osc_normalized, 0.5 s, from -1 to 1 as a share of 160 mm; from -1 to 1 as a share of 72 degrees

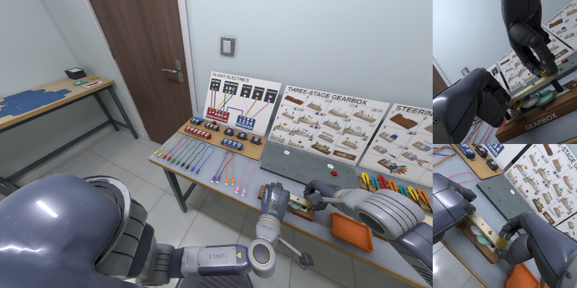R 438 -169 80, -1 -1 -100, 96 26 -1, 22, tips 14 28 124, 24 65 125, 5 66 125, -10 43 56, -22 42 51. L 435 -66 71, 77 -2 -63, -63 1 -77, 0, tips 21 -44 80, 18 -47 124, 6 -43 74, -10 -40 66, -22 -38 60. Base. Camera 105 34 573, 64 31 -70, 43 -90 0

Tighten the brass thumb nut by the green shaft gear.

[0.009, 0.001, 0.001, 0.000, -0.004, 0.378, 0.39, 0.008, -0.012, 0.003, 0.001, 0.012, 0.000, 0.006, 0.009, 0.000, 0.001, -0.015, 0.038, 0.003, -0.014, 0.043, 0.000, 0.000, 0.000, 0.000, 0.000, 0.000, 1.00, 0.000, 0.000, 0.000, 0.000, 0.000, 0.000, 0.000, 0.000, 0.000, 0.000, 0.000, 0.000, 0.000, 0.000, 0.000, 0.000, 0.000, 0.000]
